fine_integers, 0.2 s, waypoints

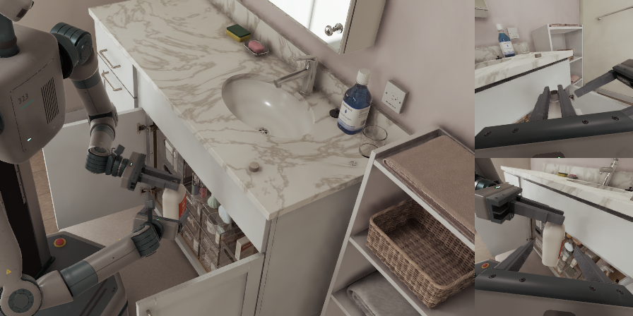R 462 102 647, -15 89 -44, 99 17 0, 105. L 452 175 699, 96 22 -18, 23 -97 0, 22. Camera 1013 -1008 1950, -22 72 -65, 93 36 8
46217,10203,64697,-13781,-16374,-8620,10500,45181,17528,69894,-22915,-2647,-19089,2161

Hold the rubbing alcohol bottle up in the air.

46194,10205,67093,-13778,-16370,-8623,10500,45157,17524,72389,-22891,-2646,-19114,1397
